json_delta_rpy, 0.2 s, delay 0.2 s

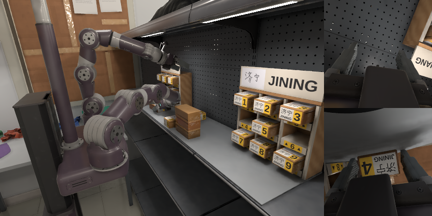R 498 343 19, -8 84 -53, -100 -9 1, 91. L 556 131 311, 90 1 -44, -10 98 -18, 84. Base. Camera 15 -787 423, 38 87 -31, 91 -42 -6

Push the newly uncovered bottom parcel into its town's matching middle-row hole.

{"right": {"position": {"x": 0.5, "y": -0.2, "z": 0.0}, "grip": 0.75}}
